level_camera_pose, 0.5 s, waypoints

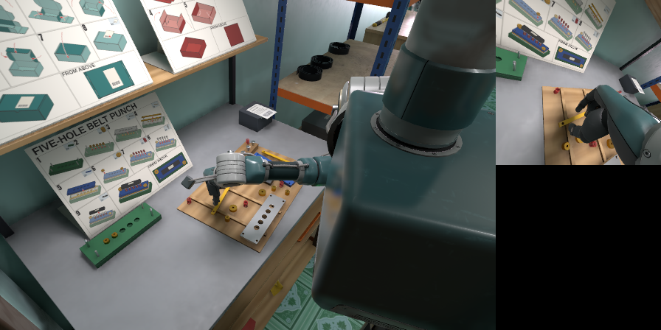R -86 651 598, -3 100 0, -39 -1 92, 15, tips 15 26 124, 15 68 125, 7 43 74, -10 40 66, -22 39 59. Base. Camera 736, 2 66 75, 100 -3 0
R478663399497600500461499592015t500500500i500500500m500500500r500500500l500500500 B500500500

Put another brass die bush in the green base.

R507664410499600501481499598014r500501499l501500499
